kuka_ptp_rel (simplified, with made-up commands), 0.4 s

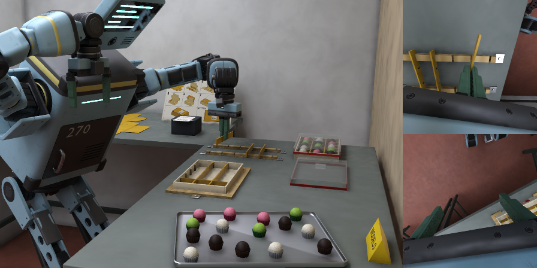R joints 154 46 -79 127 -50 102 -92, 319 -175 245, 0 0 -100, 0 100 0, 110. L joints 148 66 -112 119 -80 88 -31, 440 330 71, -1 1 -100, -99 -15 0, 2. Torso joints 346. Base. Camera 1393 -1108 458, -58 79 -22, 81 59 1

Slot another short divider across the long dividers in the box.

L: PTP_REL {A1 -1.51, A2 -12.49, A3 1.76, A4 -5.28, A5 2.82, A6 -2.15, A7 -10.00}
L: GRIP(3.1)
